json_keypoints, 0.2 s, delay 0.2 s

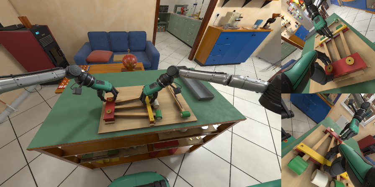R 491 -113 55, 0 5 -100, -1 100 5, 18, tips 15 30 124, 23 63 125, 6 63 125, -10 43 56, -22 42 51. L 531 109 72, 0 -3 -100, -18 98 -3, 36, tips 15 -22 124, 24 -72 125, 6 -72 125, -10 -41 62, -22 -40 56. Base. Head -8 37. Camera 146 -12 484, 70 -11 -71, -14 -99 2
{"right": {"points": [490.7, -119.9, 175.3, 490.9, -132.2, 54.4, 490.6, -94.5, 56.5], "thumb": [14.5, 30.2, 124.0], "index": [23.2, 62.8, 125.0], "middle": [5.9, 63.1, 125.3], "ring": [-10.1, 43.4, 55.7], "little": [-22.1, 42.2, 50.7]}, "left": {"points": [530.4, 113.1, 191.6, 525.6, 136.7, 70.8, 535.8, 82.0, 72.5], "thumb": [14.8, -21.6, 124.4], "index": [23.9, -72.0, 125.2], "middle": [6.0, -72.4, 125.4], "ring": [-10.0, -40.8, 62.4], "little": [-21.9, -39.7, 56.0]}, "base": [0.0, 0.0, 0.000], "head": [-0.142, 0.645]}

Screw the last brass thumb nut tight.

{"right": {"points": [491.2, -120.7, 173.9, 491.4, -125.5, 53.4, 491.2, -102.3, 54.7], "thumb": [15.0, 38.5, 122.0], "index": [23.0, 57.8, 123.8], "middle": [5.8, 59.5, 124.0], "ring": [-10.2, 43.7, 55.6], "little": [-21.4, 41.3, 51.5]}, "left": {"points": [525.9, 110.5, 192.1, 511.2, 127.8, 71.1, 548.1, 86.2, 73.4], "thumb": [15.0, -21.6, 124.4], "index": [23.9, -72.3, 125.1], "middle": [5.9, -72.1, 125.4], "ring": [-10.0, -40.5, 65.2], "little": [-20.8, -39.1, 58.5]}}
